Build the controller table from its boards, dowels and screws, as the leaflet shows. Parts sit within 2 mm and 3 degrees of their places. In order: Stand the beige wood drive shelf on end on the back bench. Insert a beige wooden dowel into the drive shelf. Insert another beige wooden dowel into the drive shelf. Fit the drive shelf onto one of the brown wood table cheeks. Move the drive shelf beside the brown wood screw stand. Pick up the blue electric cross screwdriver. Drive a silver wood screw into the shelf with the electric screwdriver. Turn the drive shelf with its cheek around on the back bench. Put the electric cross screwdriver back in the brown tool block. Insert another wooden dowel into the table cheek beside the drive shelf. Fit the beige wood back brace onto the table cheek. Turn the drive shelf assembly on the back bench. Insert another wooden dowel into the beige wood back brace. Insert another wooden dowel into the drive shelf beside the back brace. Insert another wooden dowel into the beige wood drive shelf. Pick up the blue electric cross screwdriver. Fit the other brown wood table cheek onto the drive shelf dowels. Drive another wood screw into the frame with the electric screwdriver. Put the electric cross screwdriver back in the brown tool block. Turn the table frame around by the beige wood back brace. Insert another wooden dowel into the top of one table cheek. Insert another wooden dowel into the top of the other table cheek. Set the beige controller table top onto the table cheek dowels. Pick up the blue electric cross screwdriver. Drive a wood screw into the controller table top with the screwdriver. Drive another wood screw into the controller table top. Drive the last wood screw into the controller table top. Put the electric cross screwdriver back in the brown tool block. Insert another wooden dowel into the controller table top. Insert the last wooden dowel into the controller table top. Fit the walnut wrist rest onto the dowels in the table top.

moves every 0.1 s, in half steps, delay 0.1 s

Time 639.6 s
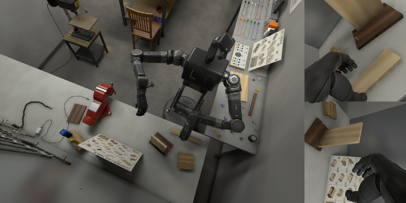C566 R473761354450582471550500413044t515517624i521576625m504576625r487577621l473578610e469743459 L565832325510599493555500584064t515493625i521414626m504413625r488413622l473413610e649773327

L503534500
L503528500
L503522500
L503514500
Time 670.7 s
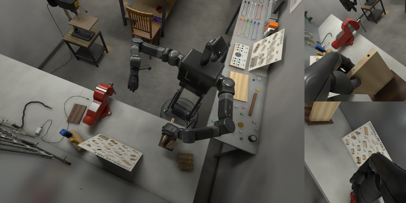C566 R465761397483599500499500400000t521544580i518547624m506544574r490540566l477539560e468745492 L527757314500600500582500443008t515459624i519434625m504437625r488440621l472439609e613740317

L477538461
L476546460
L478542463
L487534474497500500500
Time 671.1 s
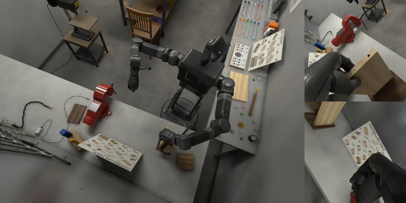C566 R465762397483599500499500400000t521544580i518547624m506544574r490540566l477539560e468745492 L522765307499600501582501443008t515459624i519434625m504437625r487441621l472439609e607743318

R504496502 L495524489
L501510499497500500500
hold
hold
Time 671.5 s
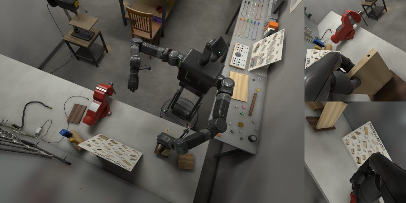C566 R465761397483599500499500400000t521544580i518547624m506544574r490540566l477539560e468745492 L519772303500600500582500443008t515459624i519434625m504437625r487441621l472439609e603745320

hold
hold
L501504501499502496500
L499516501496504490500
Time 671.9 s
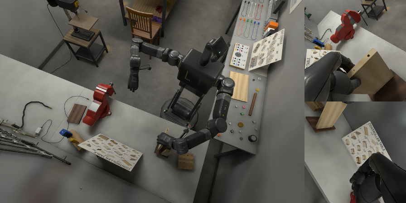C566 R465761397483599500499500400000t521544580i518547624m506544574r490540566l477539560e468745492 L519772303500600500582500443008t515459624i519434625m504437625r487441621l472439609e603745320

L499520501496504490500
L501516501497504494500
L504512502
L504510502
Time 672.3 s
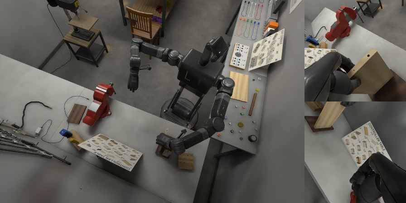C566 R465761397483599500499500400000t521544580i518547624m506544574r490540566l477539560e468745492 L519777303505600498580494441008t515459624i519434625m504437625r487441621l472439609e600746321

hold
L506500500
hold
hold
L504496502
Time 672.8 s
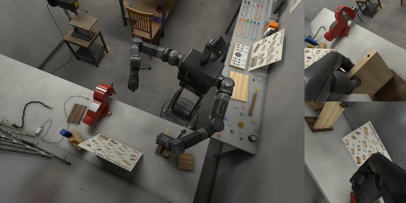C566 R465761397483599500499500400000t521544580i518547624m506544574r490540566l477539560e468745492 L519779303505600498580494440008t515459624i519434625m504437625r487440621l472439609e600747321

L504498502500500500500t500469483i501519493m500510496r501505498
Lt499489496i501506499m500503499r500502500
L504496502t500501500i500499500m500499500r500499500
Lt500501500i499499500r500499500l500498500
Lt500501500i499498500m500498500r500498500l500497500
Lt500501500i500498500m500498500r500498500l500497500
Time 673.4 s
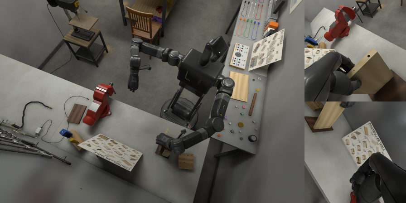C566 R465761397483599500499500400000t521544580i518547624m506544574r490540566l477539560e468745492 L519778303505600498580494440013t515462624i519432625m503435625r487439621l472438609e600747321

Lt500507500i500494500m500494500r500494500l500493500
Lt500517500i501489500m501489500r500489500l500488500
Lt500517500i501490500r500489500l500489500
Li502495500m500496500l500493500
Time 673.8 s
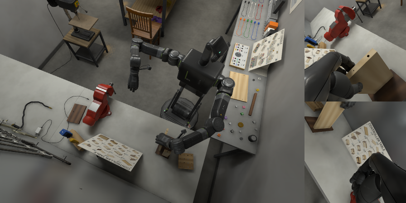C566 R465761397483599500499500400000t521544580i518547624m506544574r490540566l477539560e468745492 L519778303505600498580494440033t515473624i519423625m504426625r487430621l472428609e600747321

Li501500500m500501500
Li501503500
L503496500i500504500
L503480500i500504500
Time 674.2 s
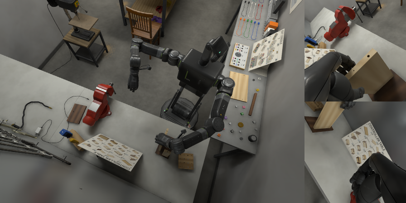C566 R465761397483599500499500400000t521544580i518547624m506544574r490540566l477539560e468745492 L519778303505600498580494440041t515480624i521422625m504425625r487425621l472424609e600747321

L503458500
L504436502500498500500e487456507
L503426503500494500500
L504432499500484503500
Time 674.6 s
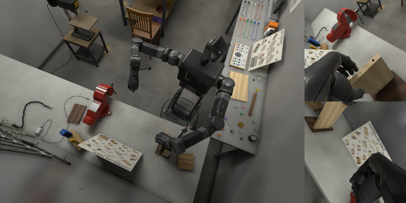C566 R465761397483599500499500400000t521544580i518547624m506544574r490540566l477539560e468745492 L519769303506600498581494441040t515480624i521425625m504426625r487425621l472424609e598742322

L506448494500472503500
L507460487500464503500
L505468485500462503500
L505478482500462503500
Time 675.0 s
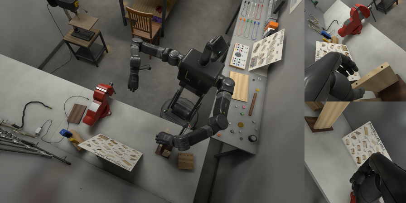C566 R465761397483599500499500400000t521544580i518547624m506544574r490540566l477539560e468744492 L519759301504600499591496459040t515480624i521425625m504426625r487425621l472424609e602736321

L505482482500462503500
L505486479500462503500
L506488478501462501500e523490495
L506492478501462501500e520488495
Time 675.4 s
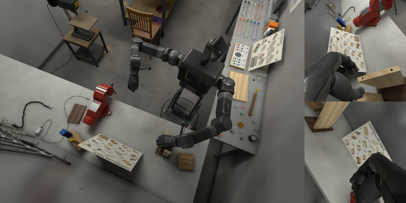C566 R465761397483599500499500400000t521544580i518547624m506544574r490540566l477539560e468744492 L519756297503600500599497486040t515480624i521425625m504426625r487425621l472424609e607735319

L508494476500462503500e521492493
L509498478500464503500e521496493
L509502478499462501500
L509502480499462501500
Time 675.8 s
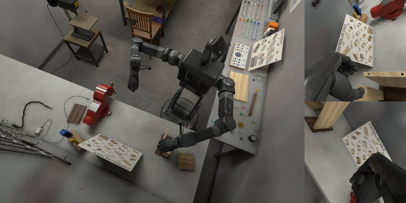C566 R465761397483599500499500400000t521544580i518547624m506544574r490540566l477539560e468745492 L520755292502600501599498513040t515480624i521425625m504426625r487425621l472424609e611733318

L508502482499462501500
L509504483500462500500
L509506486499462501500
L509510489499464501500
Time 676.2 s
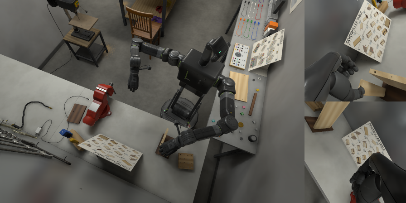C566 R465761397483599500499500400000t521544580i518547624m506544574r490540566l477539560e468745492 L521756288501600501592499540040t515480624i521425625m504426625r487425621l472424609e614733317

L510514490499462501500
L509518492500462500500
L506520494500462500500e500492503
L503518497500468500500
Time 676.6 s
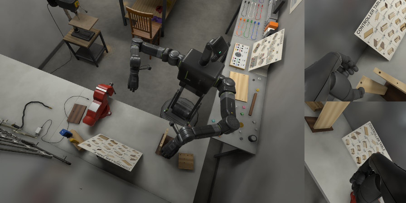C566 R465761397483599500499500400000t521544580i518547624m506544574r490540566l477539560e468745492 L522760286500600501577499563040t515480624i521425625m504426625r487425621l472424609e616732317

L504512499499474501500
L503506500499486501500
L504502499
hold
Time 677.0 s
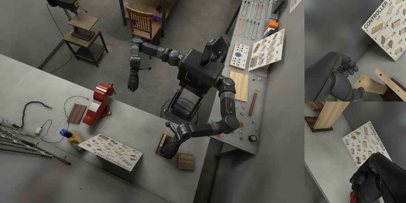C566 R465761397483599500499500400000t521544580i518547624m506544574r490540566l477539560e468745492 L522763286500600500567500574040t515480624i521425625m504426625r487425621l472424609e616731317

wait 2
Lt500501500i500499500m500501500
Lt500508501i499491502m500509497r501505498l501501500
Lt500519501i497480501m501522480r501521487l503514497
Lt500526499i495474498m502528461r502533467l506530483
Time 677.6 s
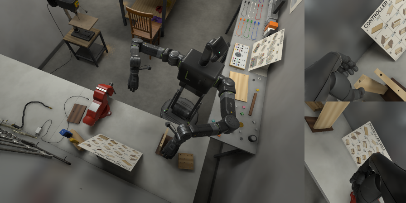C566 R465761397483599500499500400000t521544580i518547624m506544574r490540566l477539560e468745492 L522763286500600500567500574042t515482625i520422626m504428624r487427621l472424609e616732317

Lt500523498i496480497m501519457r502527454l506534462
Lm501507473r501510464l502520459
Lr501501480l501506473
Lm500500496l501500489
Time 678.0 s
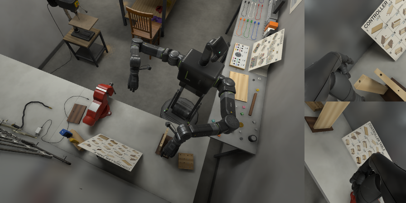C566 R465761397483599500499500400000t521544580i518547624m506544574r490540566l477539560e468745492 L522763286500600500567500574070t515511623i516395624m506456578r489460574l478461572e616732317

Lm500500498l501500496
L510494499499502499500t500491501i499505501r500500499l500500497
L523486498496508498500t500485501i499510501
L537490492494512497500t500486499i500512501
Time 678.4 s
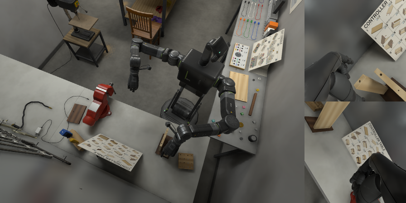C566 R465761397483599500499500400000t521544580i518547624m506544574r490540566l477539560e468745492 L523763285500600500567500574068t515509624i515396624m506456574r490460567l479461560e616731317

L547506486493514498500t500489493i500513494
L550524483493512498500t500489486i500513488
L549534481494510497500t501490485i501512484
L546540484494508497500t501491489i501510488
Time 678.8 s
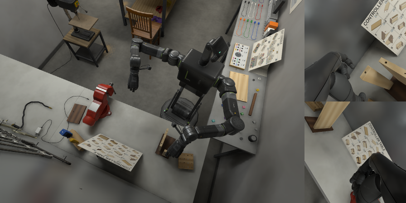C566 R465761397483599500499500400000t521544580i518547624m506544574r490540566l477539560e468745492 L531764283501600495573503568039t515490617i515416619m506456574r490460567l478461560e625733315

L544542486496508498500t501488495i501510495
L546542487496508498500t501490498i501510499e548516496
L544542488497506500500t501489499i501512500e544516497
L543542490497506500500i501505500
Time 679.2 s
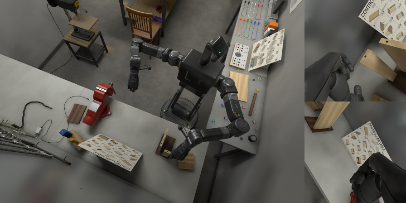C566 R465761397483599500499500400000t521544580i518547624m506544574r490540566l477539560e468745492 L540773279503600491577503563019t517477607i517429608m506456574r490460567l478461560e634738314

L543546490496506498500i501506500
L541546488496506498500t500496500
L540546490496506498500t500501499i501508497m500500499r500500498l501499499
L541546491496506498500t500503500i500501499m501500500r500500499l501500500
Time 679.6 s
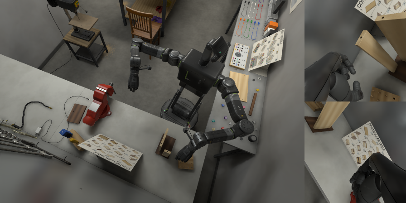C566 R465761397483599500499500400000t521544580i518547624m506544574r490540566l477539560e468745492 L548782277503599488580505560007t517469606i518437608m506457574r490460567l478461560e643743314

L540546493497506500500t501499500i499500500m500500501
L540546493497506500500t501491497i501507497m500500499r500500499l500500499
L538548494496506498500t500499500i500499500m499500500r500500501l500499500
L540550495496506498500t500501501l500500501
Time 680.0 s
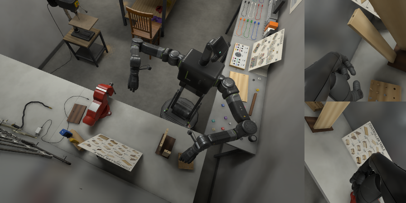C566 R465761397483599500499500400000t521544580i518547624m506544574r490540566l477539560e468745492 L556792275503599485583506556003t518467605i518441607m506457574r490460565l479461559e651748315

L537550495496506498500i499495502m500500501r500500501l500500501
L535550497496506498500e530510508
L535550497494506500500
L535548497496506501500
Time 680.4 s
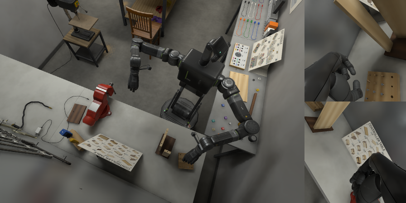C566 R465761397483599500499500400000t521544580i518547624m506544574r490540566l477539560e468745492 L564803274504598482585506552005t518468606i518439607m506457574r490460566l479461560e658751317

L534552498496506498500
L531552495496506498500
L530554497496506498500
L527554496494508500500
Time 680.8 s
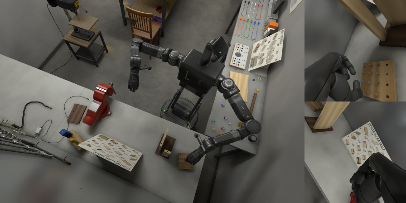C566 R465761397483599500499500400000t521544580i518547624m506544574r490540566l477539560e468745492 L571814273504598479588507548005t518468606i518439608m506457574r490460566l479461560e664755319

L526556498493508498500
L523552498493506498500
L518544499494506500500
L513530499497504500500
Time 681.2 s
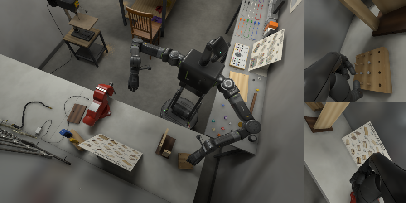C566 R465761397483599500499500400000t521544580i518547624m506544574r490540566l477539560e468745492 L576826272503597474590508543005t518468606i518439608m506457574r490460566l479461560e667759321

L506514500
hold
hold
hold
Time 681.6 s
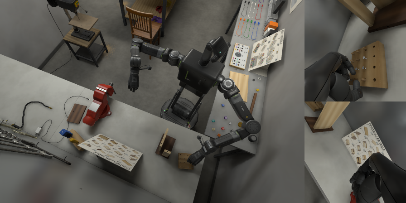C566 R465761397483599500499500400000t521544580i518547624m506544574r490540566l477539560e468745492 L577830272503596473591509541005t518468606i518439608m506457574r490460566l479461560e667761321

hold
hold
L500498500
L497498500
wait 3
L503508503500502500500
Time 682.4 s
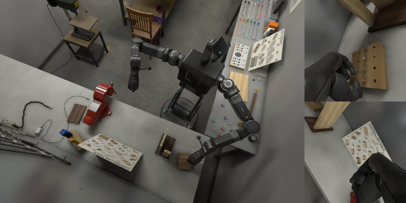C566 R465761397483599500499500400000t521544580i518547624m506544574r490540566l477539560e468745492 L577830272503596473591509541005t518468606i518439608m506457574r490460566l479461560e667761321

L504520504
L506524503
L503520503
L501518501499500501500
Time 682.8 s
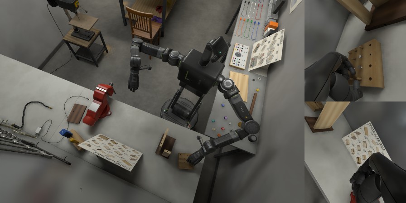C566 R465761397483599500499500400000t521544580i518547624m506544574r490540566l477539560e468745492 L577834272503596473591509540005t518468606i518439608m506457574r490460566l479461560e667762321

L500516500
hold
L500500500
L501500501
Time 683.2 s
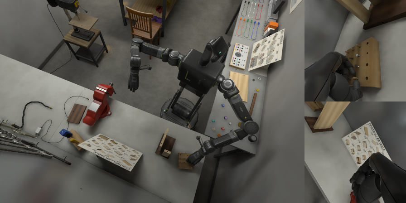C566 R465761397483599500499500400000t521544580i518547624m506544574r490540566l477539560e468745492 L577837272502596472591509540005t518468606i518439608m506457574r490460566l479461560e666764321

hold
hold
hold
hold
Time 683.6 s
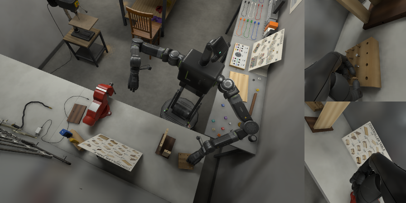C566 R465761397483599500499500400000t521544580i518547624m506544574r490540566l477539560e468745491 L577837272502596473591509540005t517468606i518439608m506457574r490460566l479461560e666764321

hold
hold
Lt500500501
hold
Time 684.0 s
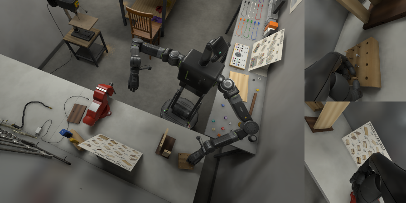C566 R465761397483599500499500400000t521544580i518547624m506544574r490540566l477539560e468745492 L577837272503596473591509540005t517468606i518439608m506457574r490460566l479461560e666764321

hold
hold
hold
hold
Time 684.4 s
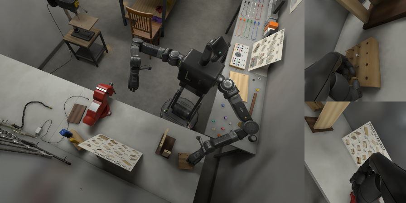C566 R465761397483599500499500400000t521544580i518547624m506544574r490540566l477539560e468745492 L577837272503596473591509540004t517467606i518439608m506457574r490460566l479461560e666764321

hold
hold
Lt500498500i500502500
Lt500496500i500505500
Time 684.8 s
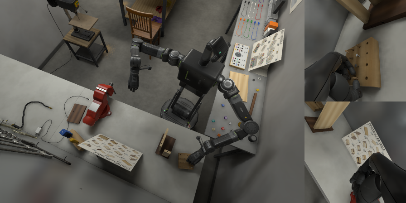C566 R465761397483599500499500400000t521544580i518547624m506544574r490540566l477539560e468745492 L577837272503596473591509540004t517467606i518439608m506457574r490460566l479461560e666764321

Lt500496500
Li500505500
Li501505500
Lt501499500i501505500
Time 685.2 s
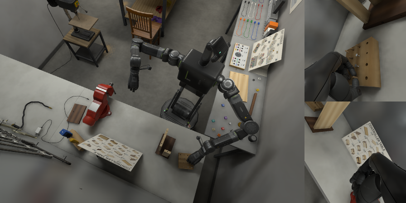C566 R465761397483599500499500400000t521544580i518547624m506544574r490540566l477539560e468745492 L577837272503596473591509540000t517463606i519444608m506457574r490460566l479461560e666764321

Lt500502499i500501499
Lt500499498i500502498m500500499r500500499l500500499
Lt501496497i501503497m500500497r500500497l501500497
Lt500498499i500501499
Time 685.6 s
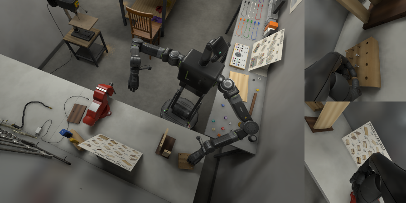C566 R465761397483599500499500400000t521544580i518547624m506544574r490540566l477539560e468745492 L577837272503596473591509540000t517464605i519446607m506457573r490460566l478461559e666764321

Li500501500m500500497r500500497l501500497
L501486501m500500497r500500497
L500474500m500500497l500499498e500482497
L499464499t500498500m500500497r500499498
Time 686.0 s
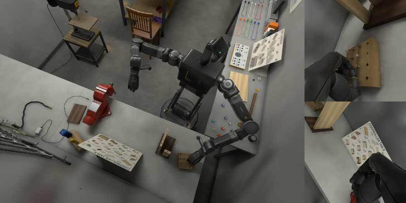C566 R465761397483599500499500400000t521544580i518547624m506544574r490540566l477539560e468745492 L577836272502596472591509540000t517464605i519446607m506457569r490460562l479461556e666764321

L496460501m500499498l500499499
L487446501501502499500i500502499
L476428501t501498499r499499499
L463412502499502499500
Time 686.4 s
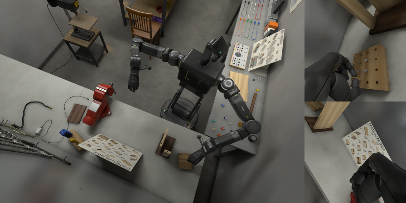C566 R465761397483599500499500400000t521544580i518547624m506544574r490540566l477539560e468745492 L575826272503596473591509540000t517463606i519446607m506456567r490459560l479460554e667759321

L453404506499504499500
L447398509
L446402510501504499500e461462485
L443406510
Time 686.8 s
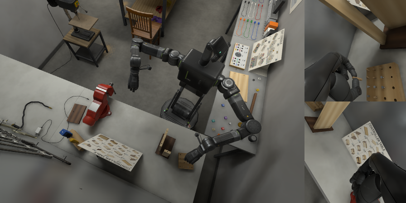C566 R465761397483599500499500400000t521544580i518547624m506544574r490540566l477539560e468745492 L565806273503596472592508538000t518463606i519446607m506456567r490459560l479459554e662753318

L439406511500504500500
L437410512500504500500
L435408512500504500500
L432412515500504500500e435460493
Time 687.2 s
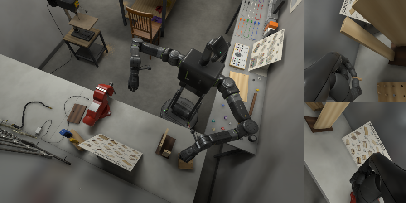C566 R465761397483599500499500400000t521544580i518547624m506544574r490540566l477539560e468744492 L552787275502596473593508535000t518463606i519446607m506456567r490459560l479459554e652746315

L430412517500506500500e431454497
L429416518500506500500
L425420519499506501500
L423436521499510501500
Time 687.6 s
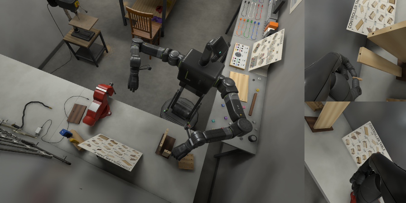C566 R465761397483599500499500400000t521544580i518547624m506544574r490540566l477539560e468745492 L537770278501596473595508532000t518463606i519446607m506456567r490459560l479459554e637737314

L427458519499512501500
L449492516500510503500i500503499
L476516509500508503500
L497520503
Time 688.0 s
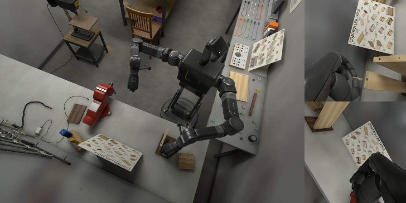C566 R465761397483599500499500400000t521544580i518547624m506544574r490540566l477539560e468745492 L523764282499596473597508525000t518463606i519446608m506456567r490459560l479459554e623734315

hold
hold
hold
hold
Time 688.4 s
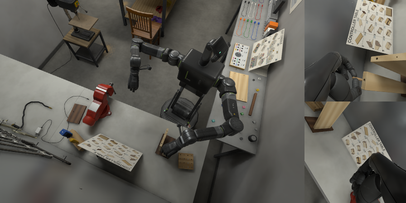C566 R465761397483599500499500400000t521544580i518547624m506544574r490540566l477539560e468745492 L523766281498596473597509523000t518464606i519446608m506456567r490459560l479459554e623736315

L501508501497500503500t500497499
L503514500496500507500i501503498m500500499r500499498l500500499
L504514499t500496499i501504498m500500498l500499498
L504508496r500499498
